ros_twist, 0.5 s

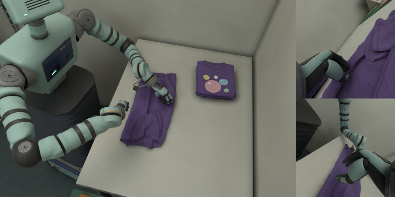R 441 -42 102, -3 17 -99, -17 97 17, 35, tips 12 15 104, 18 63 105, 3 64 105. L 563 158 20, 33 -4 -94, -93 12 -33, 10, tips 14 -31 102, 18 -52 104, 3 -55 104. Base. Camera 820 -559 1018, -27 55 -79, 90 44 0

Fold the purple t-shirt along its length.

right_twist: {linear: {x: 0.000, y: 0.000, z: 0.000}, angular: {x: 0.00, y: 0.00, z: 0.00}}
right_gripper: {position: 0.036}
right_thumb: {thumb_x: 0.000, thumb_y: 0.000, thumb_z: 0.000}
right_index: {index_x: 0.000, index_y: 0.000, index_z: 0.000}
right_middle: {middle_x: 0.000, middle_y: 0.000, middle_z: 0.000}
left_twist: {linear: {x: -0.001, y: 0.000, z: -0.001}, angular: {x: -0.01, y: -0.06, z: 0.00}}
left_gripper: {position: 0.004}
left_thumb: {thumb_x: 0.000, thumb_y: -0.015, thumb_z: -0.001}
left_index: {index_x: 0.000, index_y: 0.017, index_z: 0.000}
left_middle: {middle_x: 0.000, middle_y: 0.018, middle_z: 0.001}
cmd_vel: {linear: {x: 0.000, y: 0.000}, angular: {z: 0.000}}
